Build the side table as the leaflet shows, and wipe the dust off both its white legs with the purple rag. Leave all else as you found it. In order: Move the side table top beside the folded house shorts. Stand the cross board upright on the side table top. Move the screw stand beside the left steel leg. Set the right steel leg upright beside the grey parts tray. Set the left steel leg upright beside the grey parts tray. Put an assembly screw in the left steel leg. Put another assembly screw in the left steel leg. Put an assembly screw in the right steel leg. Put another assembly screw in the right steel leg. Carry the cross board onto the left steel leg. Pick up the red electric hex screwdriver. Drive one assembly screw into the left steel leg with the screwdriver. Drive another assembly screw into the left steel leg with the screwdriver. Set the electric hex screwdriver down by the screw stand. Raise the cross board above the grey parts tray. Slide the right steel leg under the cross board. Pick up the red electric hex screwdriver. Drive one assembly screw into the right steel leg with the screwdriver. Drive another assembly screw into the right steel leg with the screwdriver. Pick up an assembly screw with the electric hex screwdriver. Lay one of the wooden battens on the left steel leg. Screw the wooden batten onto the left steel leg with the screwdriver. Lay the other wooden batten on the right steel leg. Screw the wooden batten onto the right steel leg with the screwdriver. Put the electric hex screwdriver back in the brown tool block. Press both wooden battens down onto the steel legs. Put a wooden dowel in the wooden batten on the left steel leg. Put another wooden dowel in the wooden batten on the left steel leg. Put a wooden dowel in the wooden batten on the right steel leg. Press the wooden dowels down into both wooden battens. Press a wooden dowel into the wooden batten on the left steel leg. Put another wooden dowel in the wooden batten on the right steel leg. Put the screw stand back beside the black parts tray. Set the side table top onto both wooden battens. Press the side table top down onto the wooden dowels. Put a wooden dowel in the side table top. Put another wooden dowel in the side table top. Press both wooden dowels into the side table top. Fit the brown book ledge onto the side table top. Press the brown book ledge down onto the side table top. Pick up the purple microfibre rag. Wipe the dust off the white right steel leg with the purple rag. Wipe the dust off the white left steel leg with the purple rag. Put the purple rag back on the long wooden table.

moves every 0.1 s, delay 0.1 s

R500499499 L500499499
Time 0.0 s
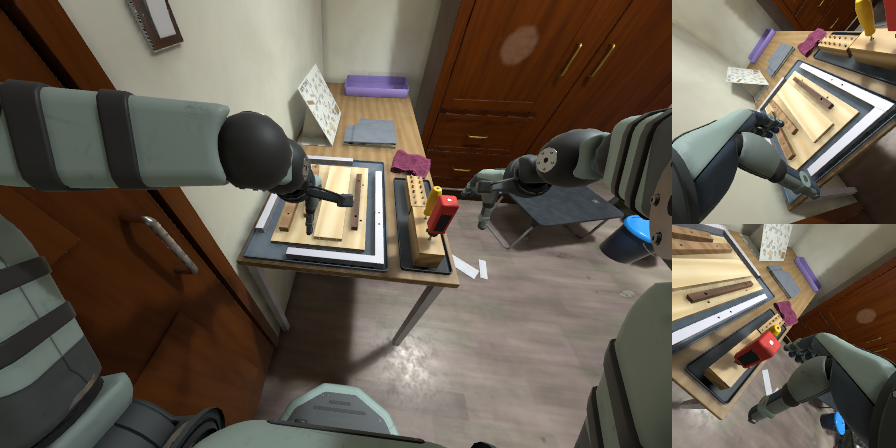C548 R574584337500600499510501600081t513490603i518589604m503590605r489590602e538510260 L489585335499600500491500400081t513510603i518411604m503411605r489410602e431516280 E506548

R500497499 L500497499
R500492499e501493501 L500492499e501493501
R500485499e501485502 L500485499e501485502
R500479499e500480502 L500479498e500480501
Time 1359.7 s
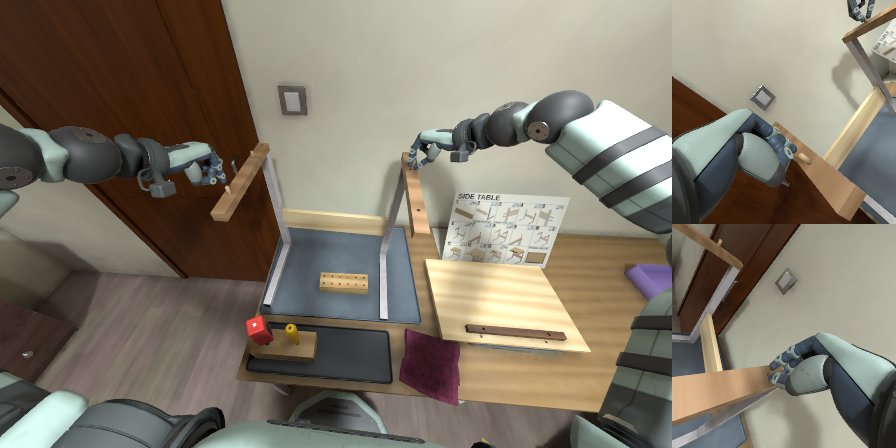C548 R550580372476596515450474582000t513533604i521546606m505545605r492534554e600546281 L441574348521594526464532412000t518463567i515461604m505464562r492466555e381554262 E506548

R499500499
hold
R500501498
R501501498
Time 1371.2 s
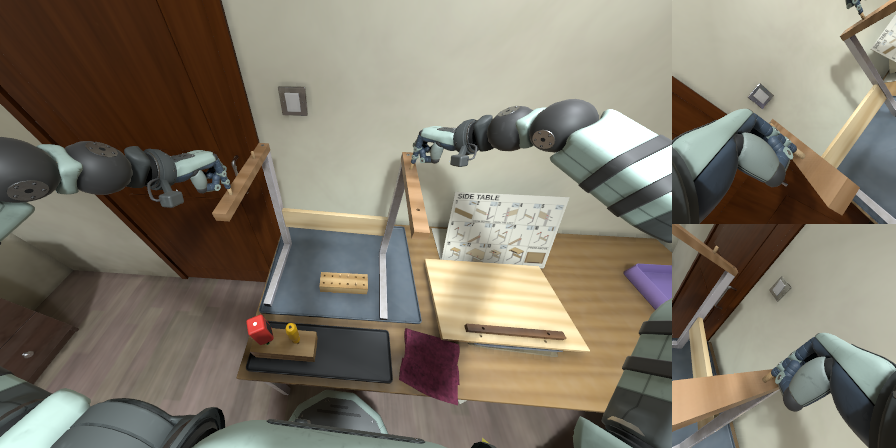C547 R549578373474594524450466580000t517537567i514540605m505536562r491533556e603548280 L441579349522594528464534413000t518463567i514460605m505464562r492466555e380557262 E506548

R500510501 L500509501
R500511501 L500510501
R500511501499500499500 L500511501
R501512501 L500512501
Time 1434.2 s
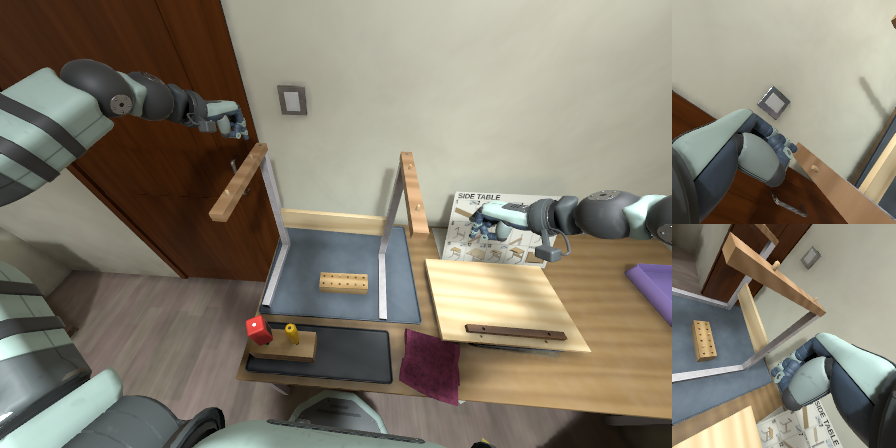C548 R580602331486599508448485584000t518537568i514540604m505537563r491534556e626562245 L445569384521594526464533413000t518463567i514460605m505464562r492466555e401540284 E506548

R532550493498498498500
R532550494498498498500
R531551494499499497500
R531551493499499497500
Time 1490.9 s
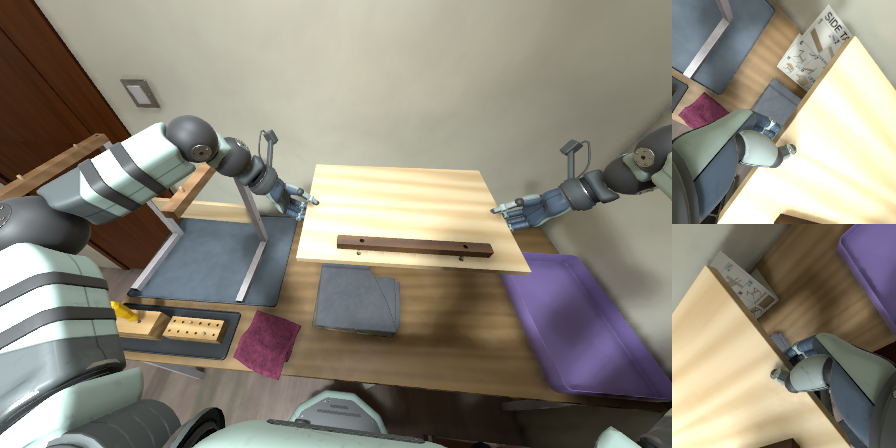C548 R591591342405529513531594514009t514538603i517560606m503559605r490559602e608546264 L487591349595530497529406480009t513461602i516438605m504440606r489440602e401556294 E506548

R482458497500501500500e475477513 L481457498e516471499
R478459498e475480513 L477459499e516468495
R475461498e474482514 L473460499e517466493
R472464498e474483514 L471462499e518466492
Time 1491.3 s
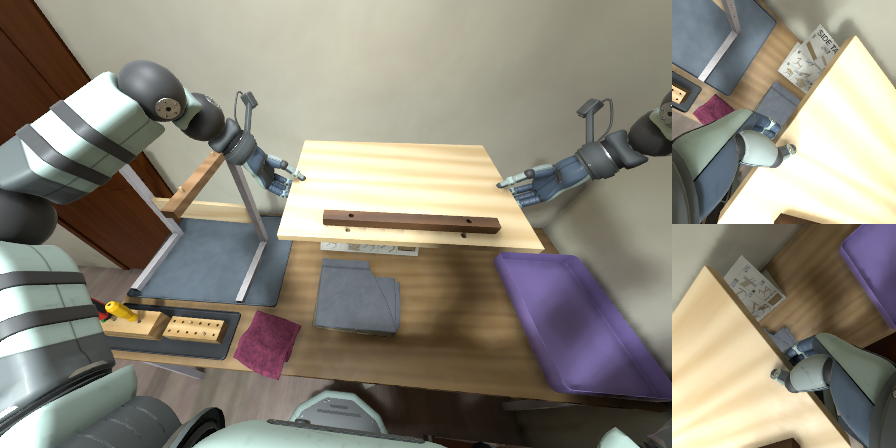C548 R583571342405529514531594514009t514538603i517560606m503559605r490559602e600533264 L479572350595530497529406480009t513461602i516438605m504440606r489440602e402543288 E506548

R468472499e480488511 L466469499e517470491
R463479500e485493510 L462477500t501466475i500532486e516474492
R461487500 L459485501e516479494
R463492500 L461489501e517482497
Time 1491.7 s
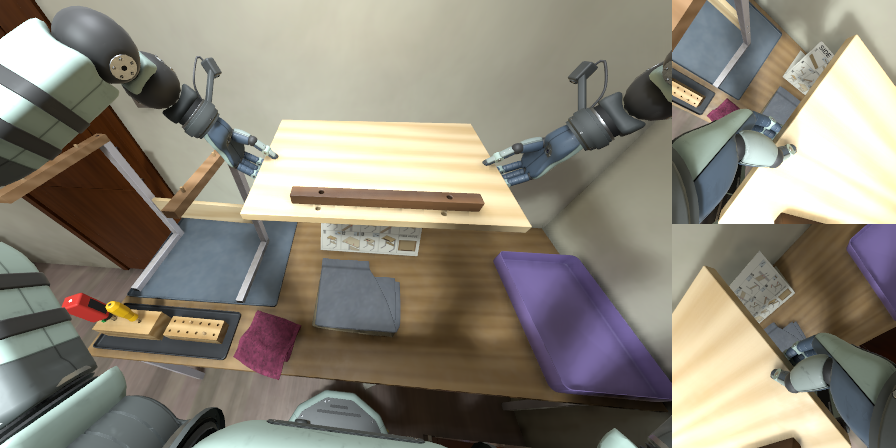C548 R569561344405529514531594514009t513538603i517560606m503559605r490559602e596529264 L465562351595530497529406480009t514461603i519439605m504440606r489440602e403533281 E506548

R473496499 L471493500t501465474i497530488e517487502
R484498497 L483496499e515492506
Rt503536474i499469485m501482492r500490497 L492498497e514495508
R498501496
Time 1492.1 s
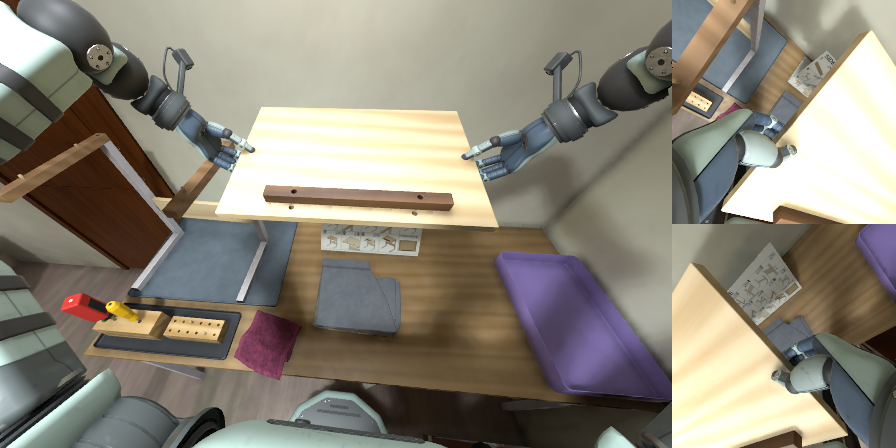C548 R562560344405529514531594514009t511537603i518559605m503559605r489560603e596530264 L458560352595530497528406480009t513461603i521439605m504439606r489439602e404530279 E506548

hold
Ri497471486
Lt503465474i496527488
hold
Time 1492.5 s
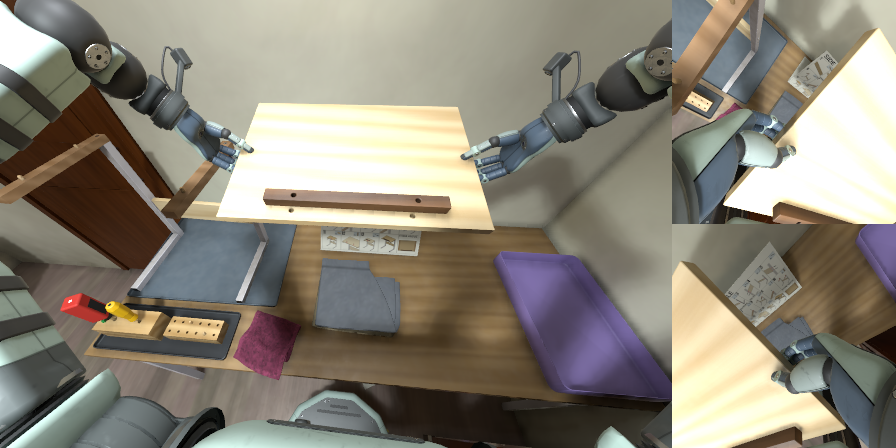C548 R561560344405529514531594514009t511537603i520558605m504559605r489561603e596530264 L458560352595530497529406480009t512461603i521440605m504439606r489437603e404530279 E506548

hold
hold
Rt505537473i497472487r501489497 Lt505465474i494526489
hold
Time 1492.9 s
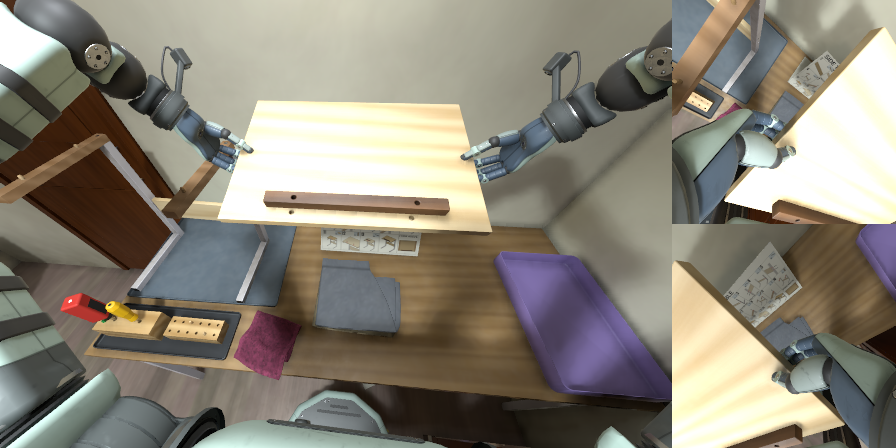C548 R561560344405529514531594514009t510537603i519558605m504560605r489562603e596530264 L458560352595530497529406480009t510461603i520440605m504439606r489437603e404530279 E506548

Lt507465474i497528488
Rt507537474i499470486 Li503531487m500518492
hold
Lt509465474i498529488
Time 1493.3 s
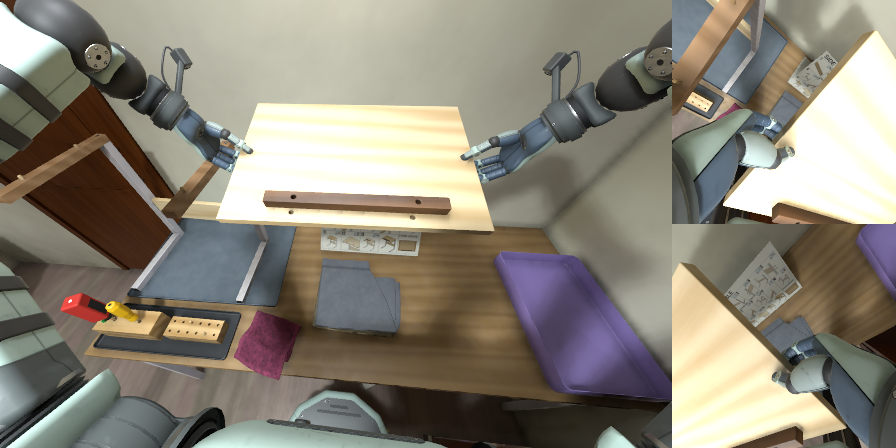C548 R561560344405529514531594514010t511537603i519558605m504559605r489561603e596530264 L458560352595530497529406480009t509461602i518440605m504439606r489437603e404530279 E506548

hold
hold
hold
R498501497499500499500 L497500498
R498501497498500499500 L497499499498500501500t510465474i497528488
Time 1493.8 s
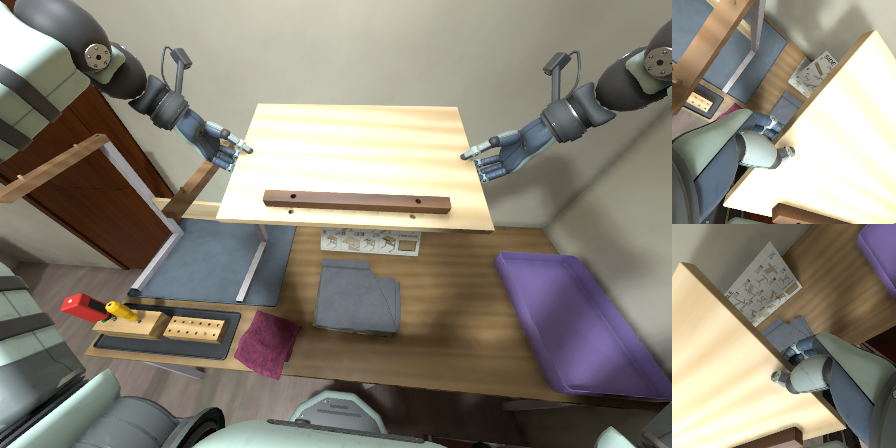C548 R561560344405529514531594514010t511536603i519558605m504559605r489561603e596530264 L458560352595530497529406480009t510461603i520440605m504439606r489437603e404530279 E506548

R498500497497500499500 L497499499497500501500
R499500498497501500500 L497499499497500501500
R498501498497501500500 L497500499497500501500
R498501497496501499500t507537473i498471486 L497499499497500501500
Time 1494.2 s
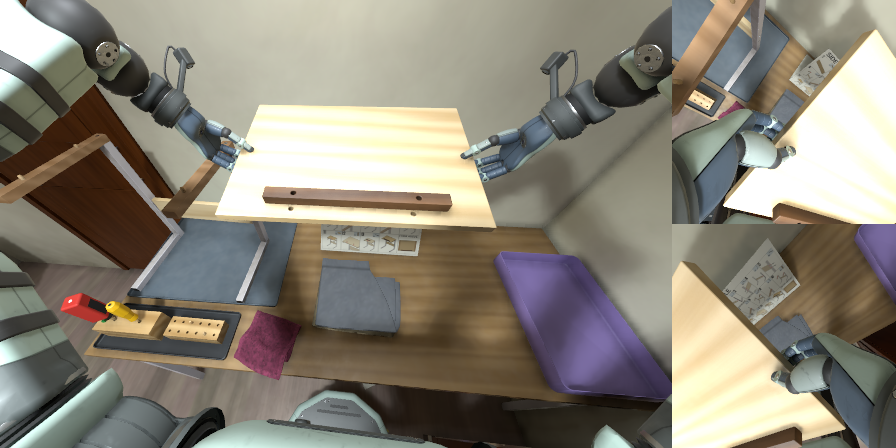C548 R561559345405529513530595510010t511536603i519558605m504559605r489561603e592528267 L458560353595530495529406484009t511462603i521440605m504439606r490437603e409528281 E506548

R498501497496500499500 L497499499497500501500
R498500497497500500500 L496499499497500501500
R498500498497501500500 L496500499497500501500t510465473
R498500498497501499500 L497500499497500501500
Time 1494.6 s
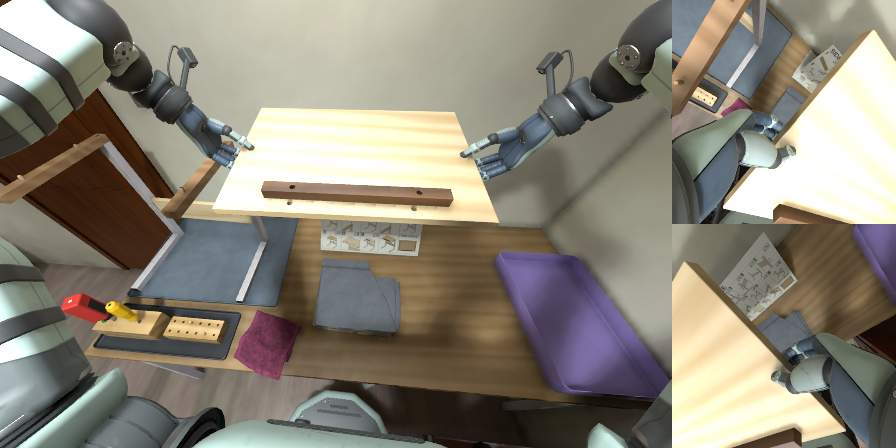C548 R561559346405529511530595506010t511537603i517558605m504559605r489561603e588526268 L458560354595530493529405487009t511462603i521440605m504439606r490438603e413527282 E506548

R499500497498501499500 L497499498497500501500
R498500496498501499500 L497499498
R498501496
hold
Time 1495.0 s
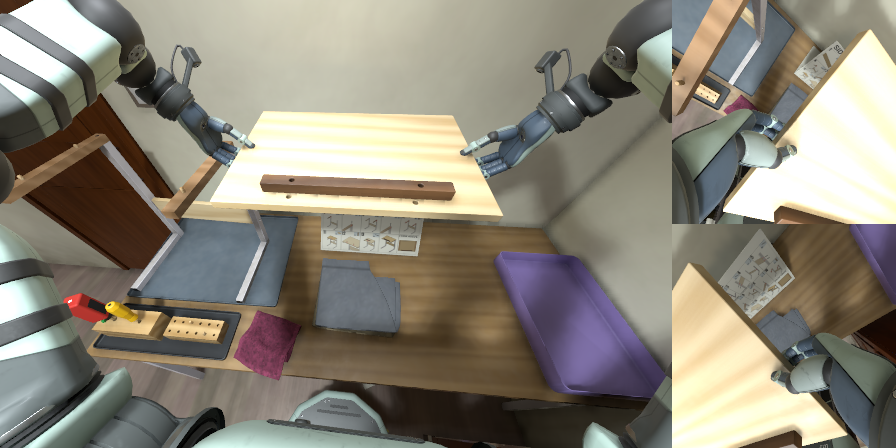C548 R561559346405530511531595501010t512537603i517559605m504559605r489560602e584525270 L458559355595530492529405491009t513462603i521440605m504439606r490439602e417525283 E506548

Li495530487
Rt507537474i499470486r501490497
hold
hold
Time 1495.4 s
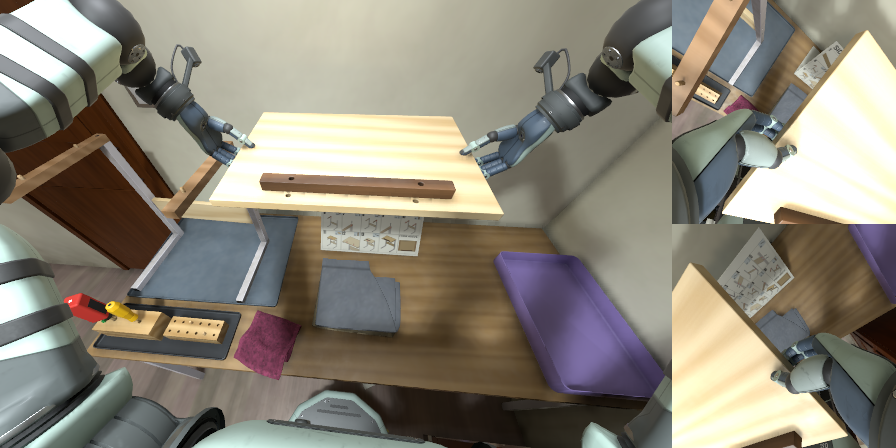C548 R561559346405530511531595501010t512537603i518559605m504559605r489560602e584525270 L458559355595530492529405491009t513462603i520439605m504440606r489439602e417525284 E506548

hold
hold
B500502499
B500506499
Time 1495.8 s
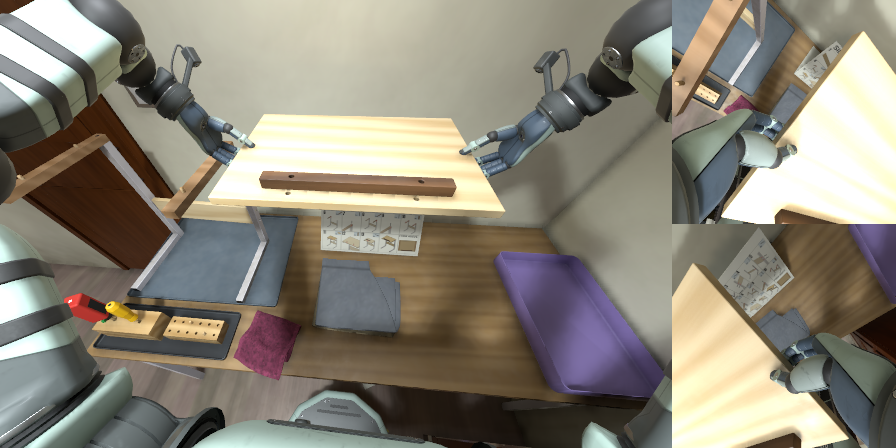C548 R561559346405530511530595501010t513536603i519559605m504559605r489559602e584525270 L458559355595530492529405491009t514461603i520439605m504440606r489439602e417525283 E506548

B501513499
B501520499
B501527499
R486499491 L485501492500499500500 B501533501
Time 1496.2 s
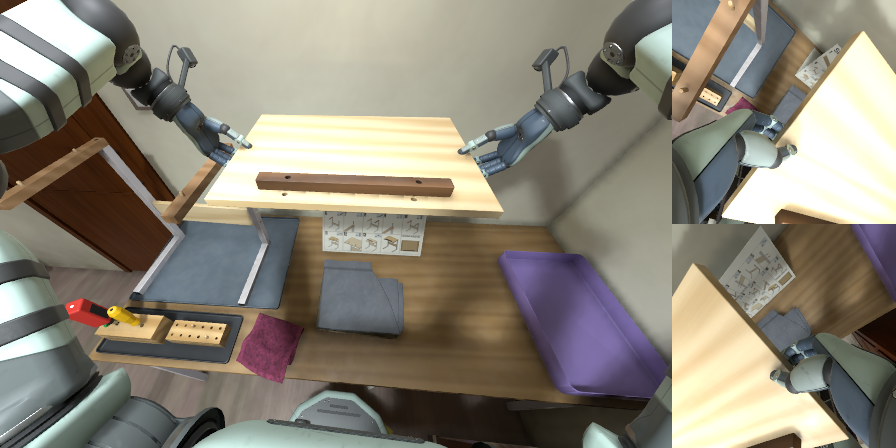C549 R558560344405530510530595501010t513537603i519559605m504559605r489559602e578524266 L455559353595531491530405491009t514461603i520439605m504440606r489439602e409525279 E506548

L484499489 B500538502
R489501490 B500543501
R496504493500501501500 B500548499
R501506495 L500500495 B500553498
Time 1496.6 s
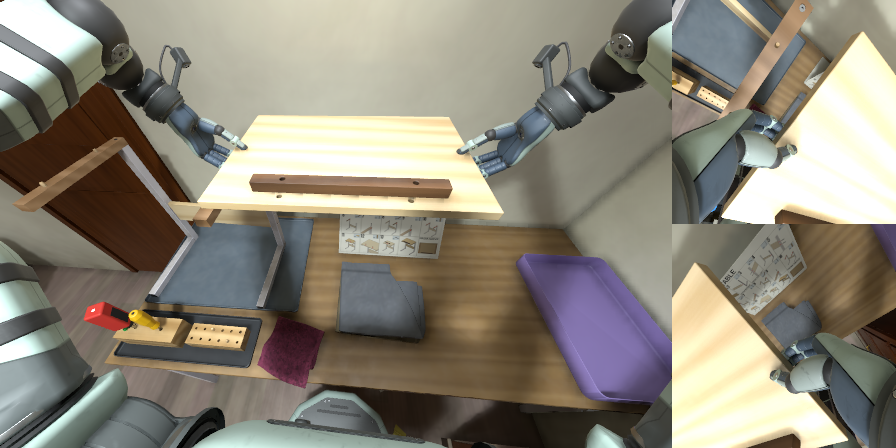C548 R558558343405531510531595502009t513536603i519559605m504559605r489559602e583524265 L455559351595530492529405491009t514461603i520439605m504440606r489439602e412525278 E506548

B501557498
Lt509465473i497531486r501509497 B502560498
B502563500
B502566500
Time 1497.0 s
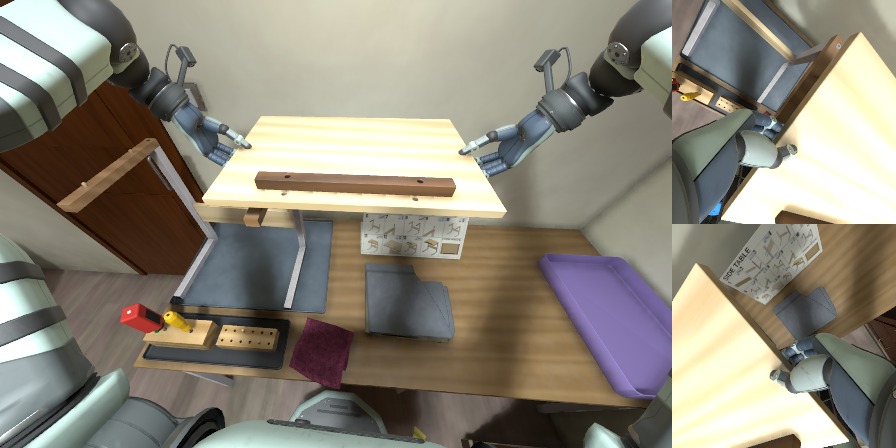C547 R562557347405530511531595503009t514537603i519559605m504558605r489558602e588525275 L458558355595529492528405490009t514461603i517439605m503440605r490441602e421525288 E506548

R513510513 B503566498
R515507511 B504566497
R512501499i498467484 L510498498t506466474m501515493r500505499 B505568498
R510495482 B508570496
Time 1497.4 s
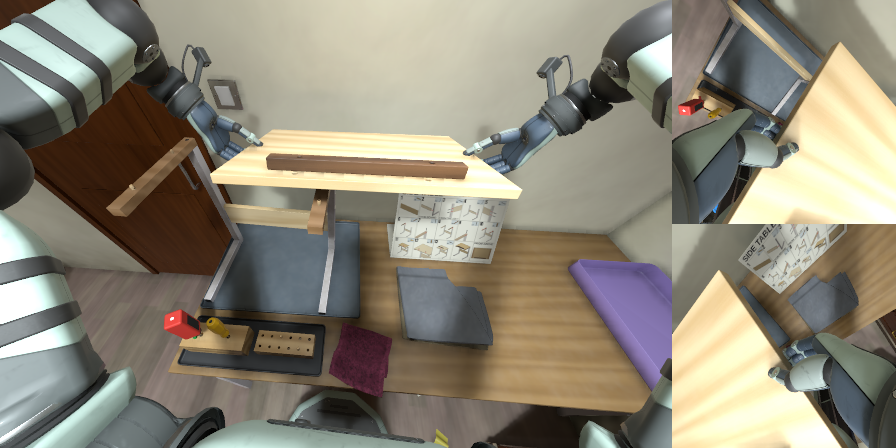C549 R566561346405530510530595499009t518538603i518560606m504557605r490554601e595526265 L463562354595530491530405493008t517461603i515438605m503442605r490444601e430525279 E506548

R506490471t499535474 L503489469t503467475 B505567495
L501494472501499499500 B500562500
R502498483 L500500481 B497556503
L501505494498498499500t501467475i502533486m500514494r500503500 B496550503
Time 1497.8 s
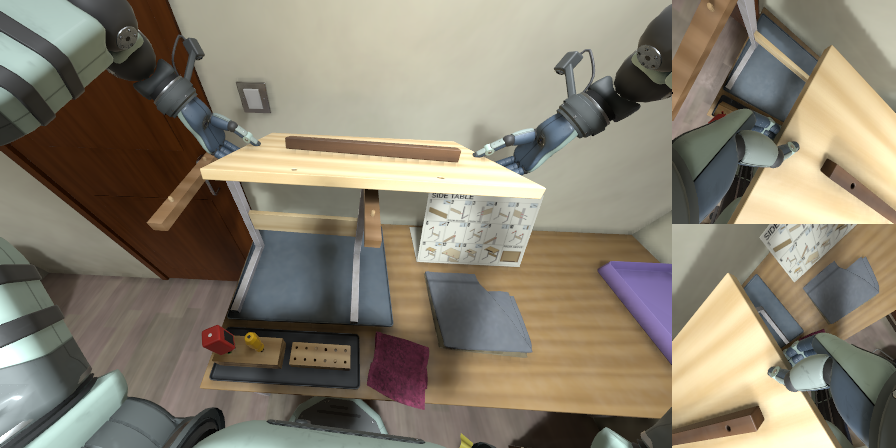C548 R566557342405530510530595503008t519538603i517561606m504556605r490553600e594524267 L463558351595530491530405490008t519461602i515438605m504442604r490446601e422524282 E506548

B499547501
R502512524498501499500t497535474i499465483 Lt500467475 B502545498
L495510520t499467475r501503499 B504541497
R496500507 L493500505500500501500 B504536497
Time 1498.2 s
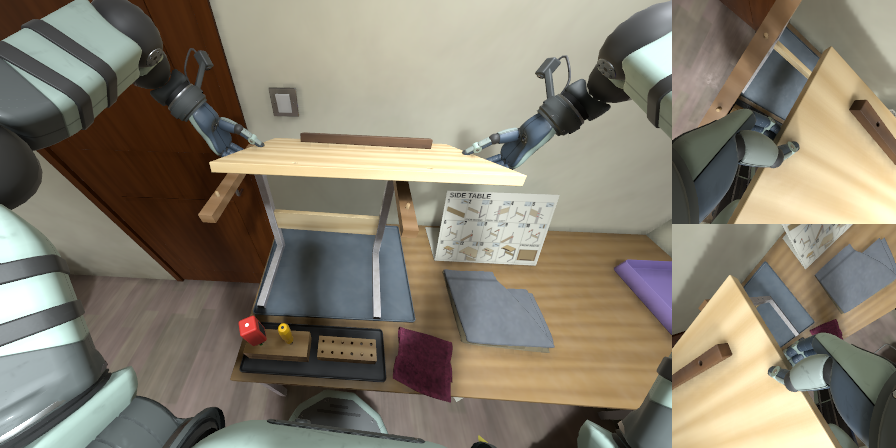C548 R564561349405530511530595500008t519538603i517561606m504556604r490552600e586527274 L461562357595530492529405493008t519461602i516438605m503442604r490447601e423526288 E506548

R500492492502500499500 L496490490 B502531498
L500488484503500501500 B500524499
Rt497536473i498466483m500486493r500498500 B500516499
B500509499
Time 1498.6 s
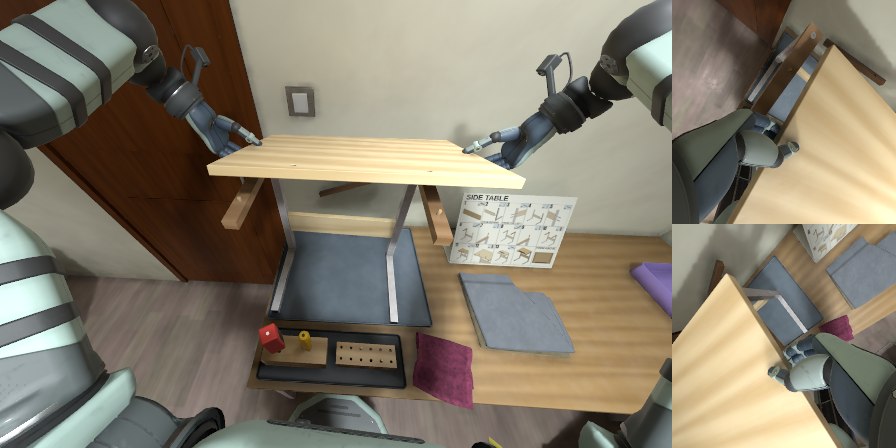C547 R565558348405530511531595502008t518538603i518561606m503556604r490553601e589526275 L462559357595530492529405491008t518461602i516438605m503442605r490446601e425526289 E506548

Lt498466475i501533485
hold
hold
Rt497536472r501496499
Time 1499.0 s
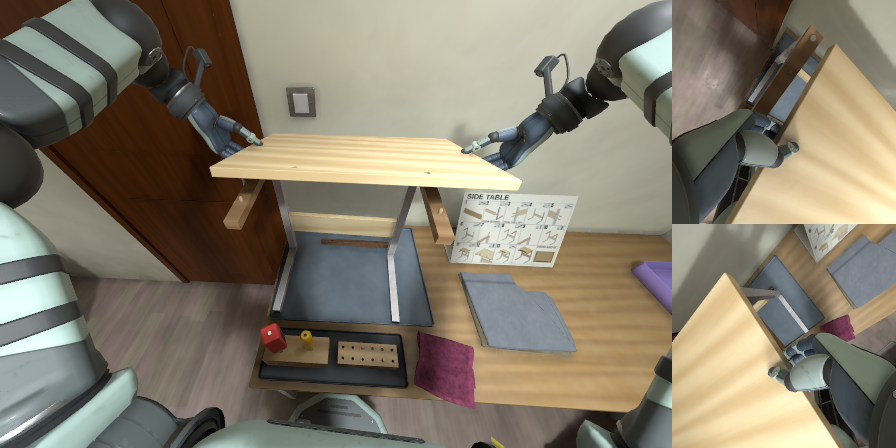C548 R564560349405530511530595501008t518538603i518561606m503557604r489554601e586526274 L461560357595530492530405492008t517461603i516438605m503442605r490446601e423526287 E506548

hold
hold
hold
hold
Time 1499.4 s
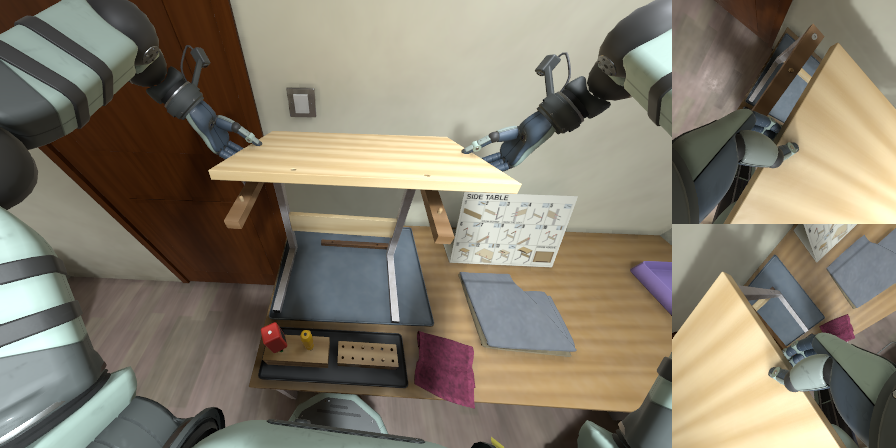C548 R564559349405530511530595502008t517538603i518561606m503557604r490554601e587526275 L461560357595530492529405491008t517461603i516438605m503442605r490445601e423526289 E506548

hold
hold
R499497496501500500500 L499497496501500500500t498465474
R498497495 L498497495
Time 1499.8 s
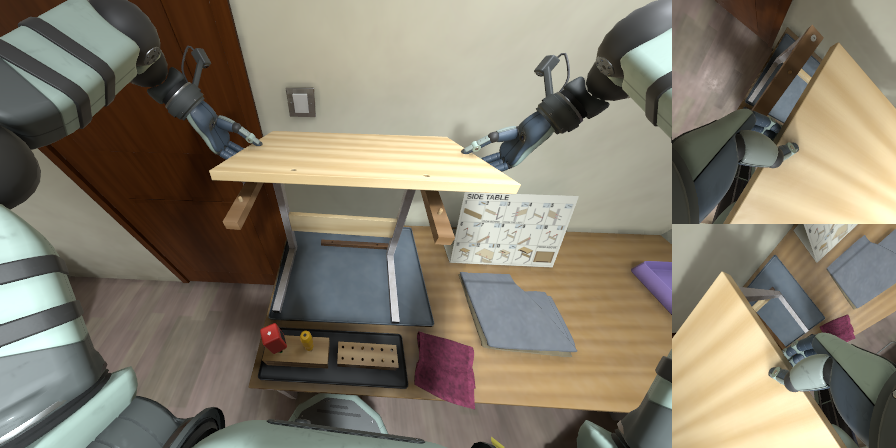C548 R564559349405529511530595502008t517538603i518561606m503557604r490554601e586526274 L461560357595530492529405491008t517461603i516438605m503442605r490445601e423526288 E506548

R497499496503500499500 L496498496503500500500
R496500498504500499500 L496498498504500500500
R495500499504500499500 L495499500505500500500
R495500499505500499500 L495500500505501500500
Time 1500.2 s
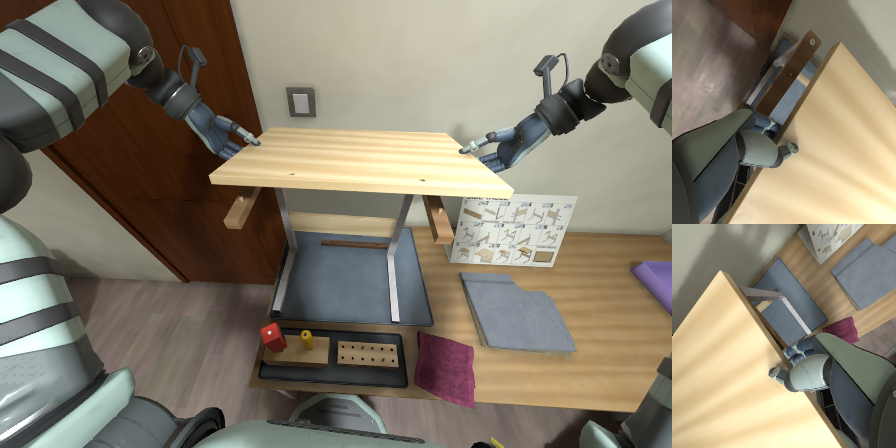C548 R563560349405529512530595506008t517538603i518561606m503557605r490555602e589528274 L460560358595529494528405487008t516461603i516438605m503442605r490445602e420527288 E506548

R495500499505501499500 L494500500505501500500
R495500498505501499500e512506495 L495499499505500500500
R495499498506500499500 L495499499505500500500
R495499498506500499500 L495499499505500500500
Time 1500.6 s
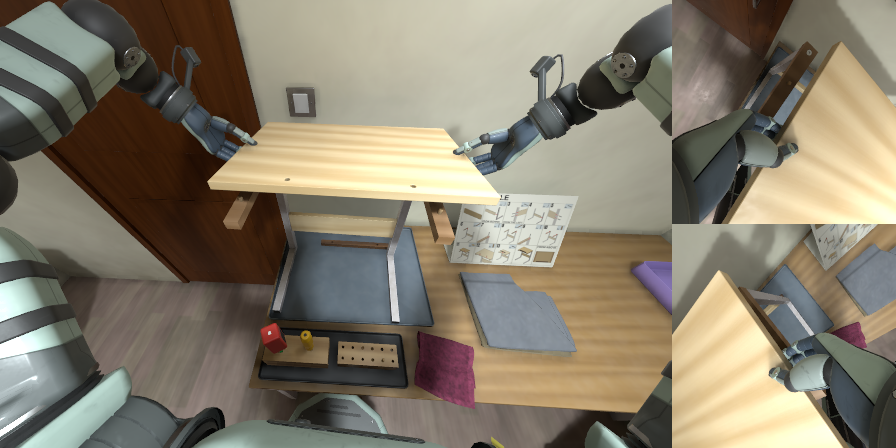C548 R561560350405529515531594513008t516538603i518561606m503557605r490555602e596530271 L457561360596529495527406480009t516461603i516438605m503442605r490444602e416529286 E506548

R495500498505501499500 L495499500506500501500
R494500499505501499500 L495500500505500501500
R495499499505500499500 L495499500505500500500
R495499499505500499500 L495499500505500500500
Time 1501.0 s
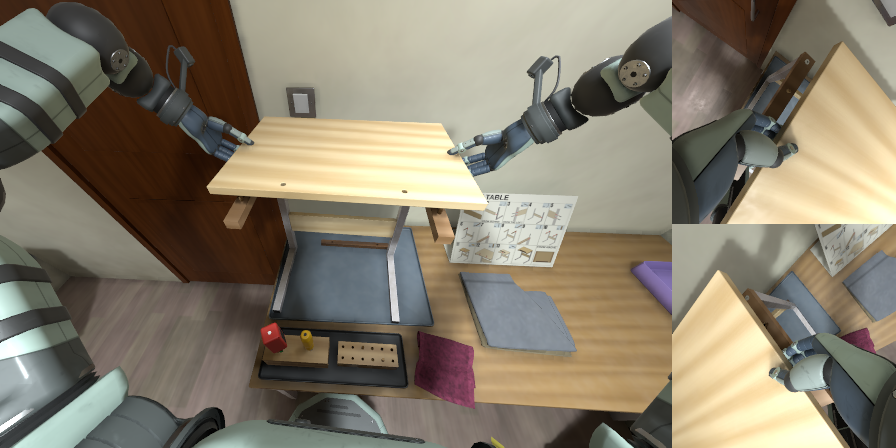C548 R559561351406528518531593519009t516538603i518561606m503557605r490555602e600533270 L455561361596529497527407474009t516461603i516438605m503441605r490444602e413530286 E506548

R494499499505500498500t498537471i498466484 L494500499505500500500
R495499498505500498500 L495499499506500500500
R495499498505501499500 L495499499505501501500t499465473m501514494
R496499499505501499500 L496499499504500501500
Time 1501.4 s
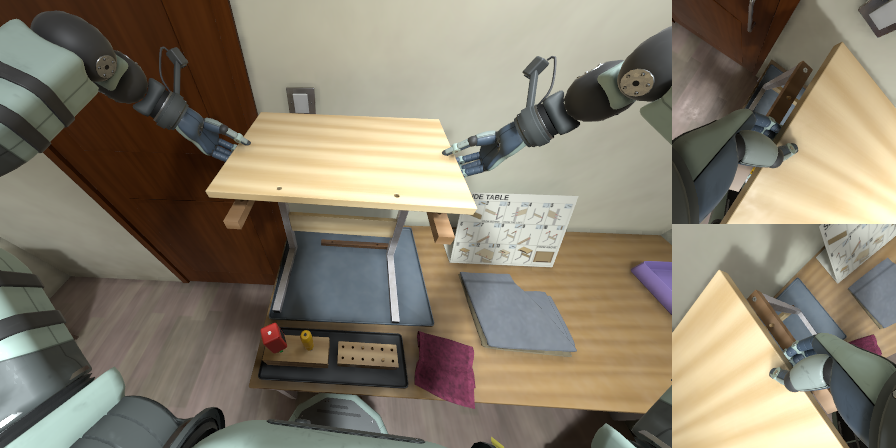C548 R556562352406528520533591526009t515538603i517561606m502558605r490555602e604535268 L453562362596529499527410466009t516461603i516438605m503441605r490444602e408533284 E506548

R498499498 L498498499503500500500
R499498498502500500500 L499498498502500500500
hold
L500498497
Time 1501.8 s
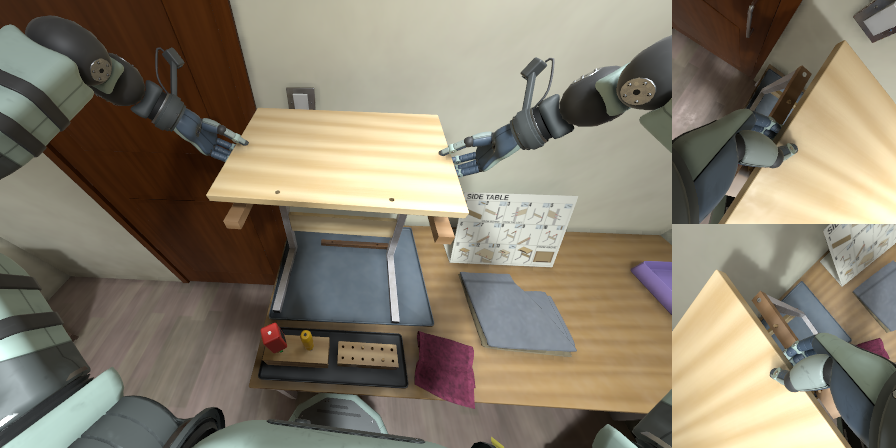C548 R555562352406527521533590529009t515538603i517561606m502558605r490556602e605536267 L452562363596528500526411464009t515461603i517438605m504441605r490443602e406534283 E506548

R500498496500500499500
hold
hold
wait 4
R501497496 L501497495
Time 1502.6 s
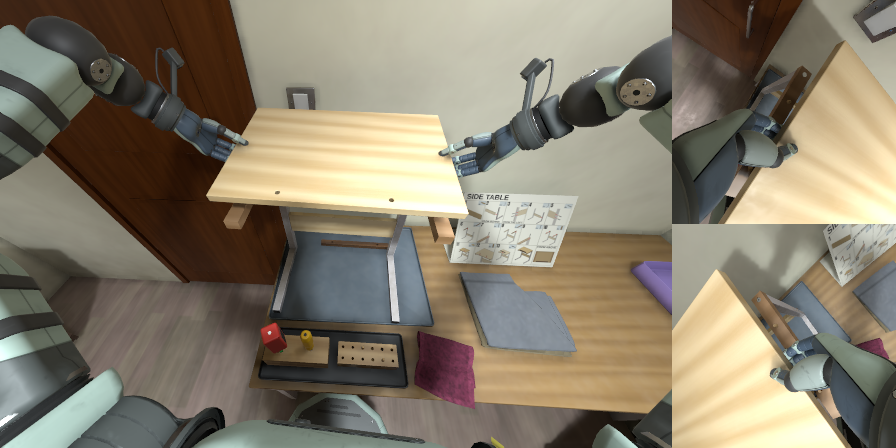C548 R555562352406528521533590529009t515538603i517561606m502558605r490556602e605536267 L452562363596528500526411464009t515461603i517438605m504441605r490443602e406534283 E506548

R501496495 L502496494
hold
hold
hold
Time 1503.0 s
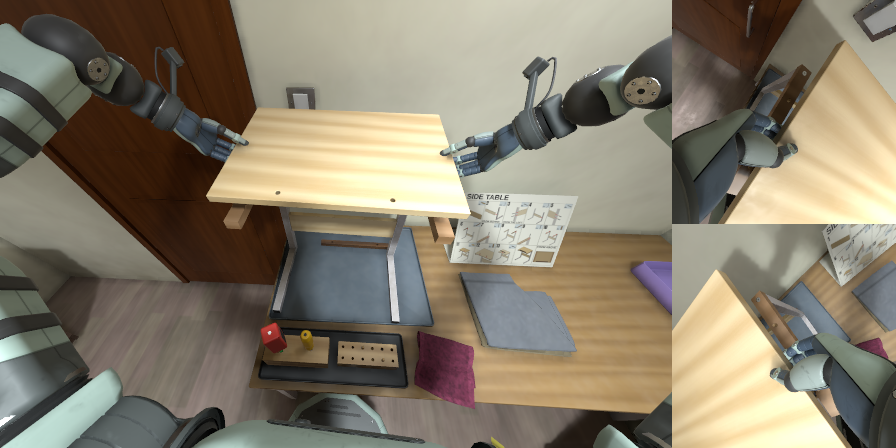C548 R555561352406528521533590529009t515538603i517561606m502558605r490556602e605536267 L452562362596528500526411464009t515461603i517438605m504441605r490443602e406534283 E506548

hold
R500499498 L500499498
R500500497 L500500497
R500503497 L501503497
R500506497 L501505497
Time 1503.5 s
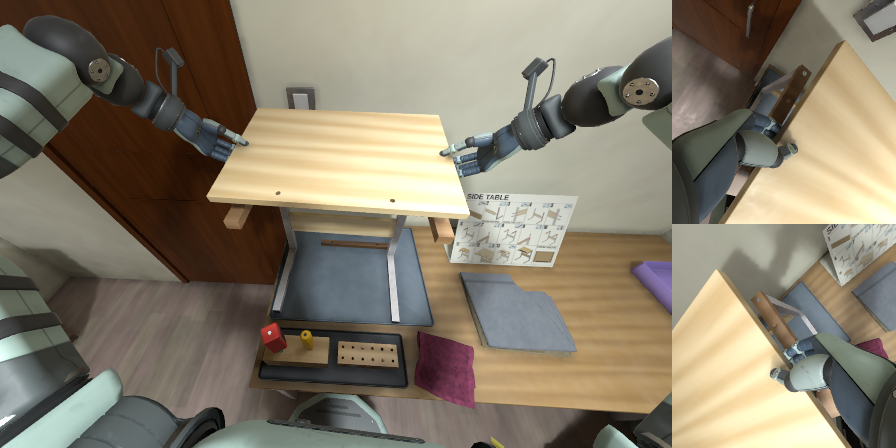C548 R555562352406528521533590529009t515538603i517561606m502558605r490556602e605537267 L452563362596528500526411464009t515461603i517438605m504441605r490443602e405534283 E506548

R500508498 L501507497
R500509498 L501509497
R500509498 L501510497
R500509498 L501509497
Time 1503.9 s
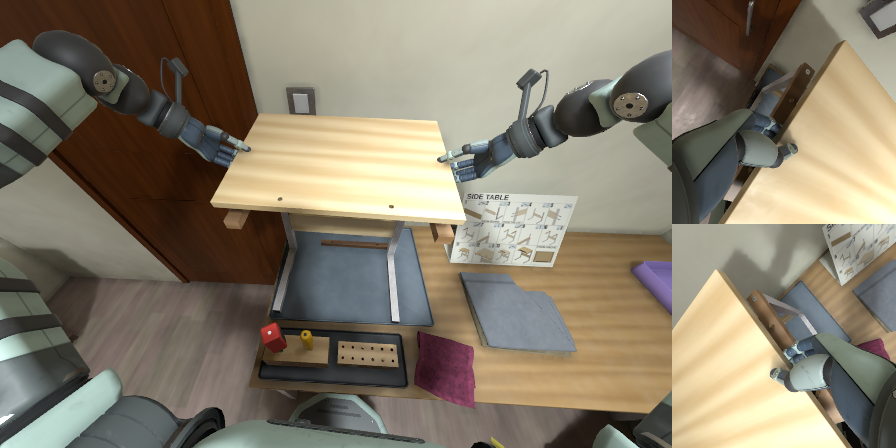C548 R556566352406528521533590529009t515538603i517561606m502558605r490556602e607539267 L452566362596528500526411464009t515461603i517438605m504441605r490443602e404536283 E506548

R500508498 L501507497
R500507497 L501507497
R500504497 L501504497
R500501497 L501501497
